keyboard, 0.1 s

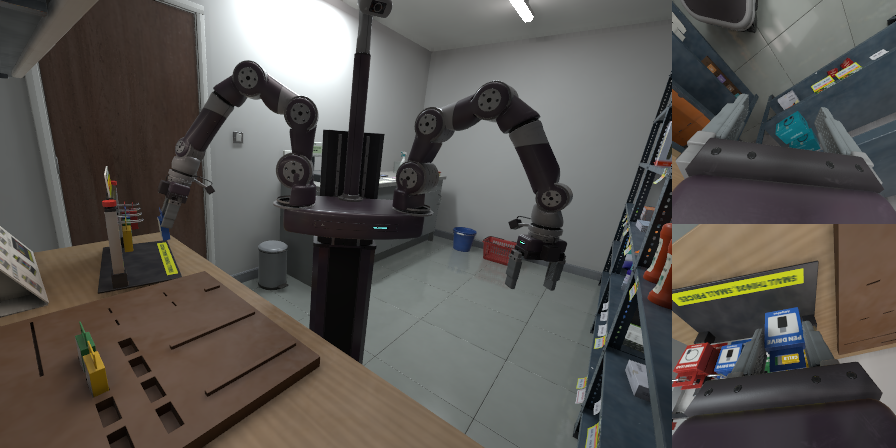R -492 276 872, -29 93 -20, 58 0 -81, 51. L 519 323 697, 0 100 0, 100 0 5, 94. Base. Camera 438, 2 28 96, 100 -7 0

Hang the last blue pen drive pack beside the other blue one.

R> a18 f3 w21 k1 j1 x5
